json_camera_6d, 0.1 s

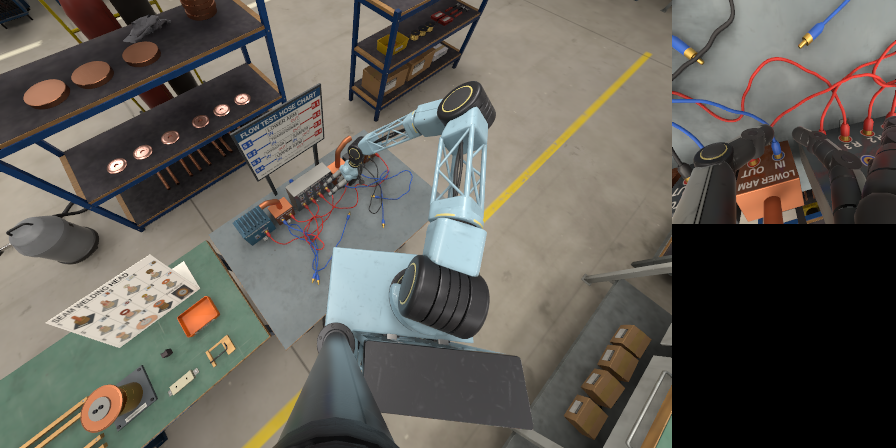R 60 -222 1254, -16 42 89, -88 36 -32, 23, tips 0 -26 176, 30 125 157, 0 21 178, -30 124 157. Base. Head 5 68. Camera 1183, 0 -38 -92
{"arm": {"position": [0.060, -0.222, 1.254], "rotation": [0.456, 0.835, -0.308, -0.875, 0.359, -0.324], "gripper": 0.023, "thumb": [0.000, -0.026, 0.176], "index": [0.030, 0.125, 0.157], "middle": [0.000, 0.021, 0.178], "ring": [-0.030, 0.124, 0.157]}, "base": [0.000, 0.000, 0.000], "head": [0.095, 1.178]}

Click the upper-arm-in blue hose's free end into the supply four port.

{"arm": {"position": [0.064, -0.195, 1.238], "rotation": [0.288, 0.894, -0.344, -0.949, 0.217, -0.230], "gripper": 0.022, "thumb": [0.000, -0.024, 0.176], "index": [0.030, 0.124, 0.157], "middle": [0.000, 0.021, 0.179], "ring": [-0.030, 0.125, 0.157]}, "base": [0.000, 0.000, 0.000], "head": [0.093, 1.178]}
